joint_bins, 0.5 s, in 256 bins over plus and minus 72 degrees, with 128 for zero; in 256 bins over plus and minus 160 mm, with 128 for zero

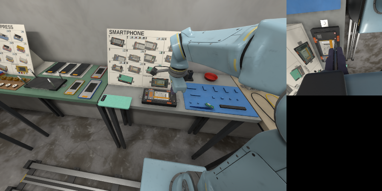R joints -4 -1 15 110 -25 85 77, 388 114 99, 0 -2 -100, -99 -14 0, 7. Torso joints 258. Base. Head 8 46. Camera 19 196 427, 69 10 -72, 14 -99 0

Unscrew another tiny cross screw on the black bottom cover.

126 127 126 129 129 128 35 0 128 128 128 128 128 128
